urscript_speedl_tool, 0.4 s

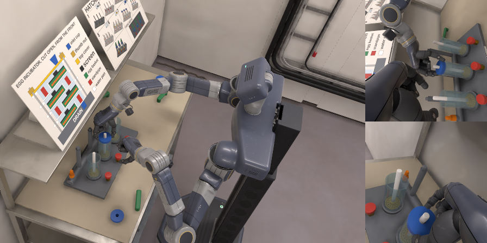R -117 1319 1018, 7 97 -25, -93 -2 -36, 33, tips 15 12 125, 15 76 125, 7 45 63, -10 42 56, -21 38 54. L -31 1231 869, -58 81 6, 17 18 -97, 25, tips 14 -19 124, 15 -75 126, 7 -44 74, -10 -40 66, -21 -39 60. Base. Camera 2344, 13 75 65, 99 -17 0

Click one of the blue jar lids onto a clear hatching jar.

speedl(in_tool([-0.001, -0.001, 0.004, 0.00, 0.00, 0.00]), a=5) # right
rq_move(207) # right
set_thumb([0.000, 0.002, 0.000]) # right
set_index([-0.001, 0.002, 0.001]) # right
set_middle([0.000, -0.003, 0.022]) # right
set_ring([0.000, -0.005, 0.021]) # right
set_little([-0.002, 0.002, 0.007]) # right
speedl(in_tool([0.000, 0.000, 0.000, 0.00, 0.00, 0.00]), a=5) # left
rq_move(191) # left
set_thumb([0.000, 0.000, 0.000]) # left
set_index([0.000, 0.000, 0.000]) # left
set_middle([0.000, 0.000, 0.000]) # left
set_ring([0.000, 0.000, 0.000]) # left
set_little([0.000, 0.000, 0.000]) # left
set_base([0.000, 0.000, 0.000])
